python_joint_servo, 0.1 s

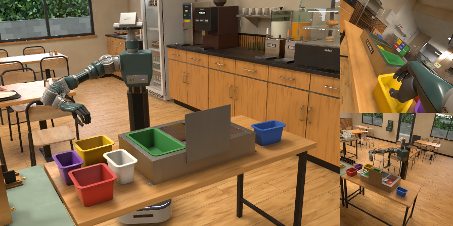R joints 58 55 -50 73 126 -69 -71, 600 -228 179, 13 41 -90, 26 86 43, 28, tips 15 25 124, 21 68 126, 4 68 125, -12 69 121, -27 70 109. Torso joints 642. Base. Camera 2302 184 756, -95 1 -31, 3 100 -4
arm.servo_j([1.008, 0.963, -0.867, 1.271, 2.204, -1.211, -1.241])
arm.gripper.move(0.028)
arm.move_thumb(0.015, 0.025, 0.124)
arm.move_index(0.021, 0.068, 0.126)
arm.move_middle(0.004, 0.068, 0.125)
arm.move_ring(-0.012, 0.069, 0.121)
arm.move_little(-0.027, 0.070, 0.109)
torso.move(0.642)
base.move(0.000, 0.000, 0.000)

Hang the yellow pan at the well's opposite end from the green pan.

arm.servo_j([0.992, 1.005, -0.897, 1.373, 2.136, -1.015, -1.094])
arm.move_index(0.021, 0.069, 0.126)
arm.move_middle(0.004, 0.069, 0.125)
arm.move_ring(-0.012, 0.070, 0.121)
arm.move_little(-0.028, 0.070, 0.109)
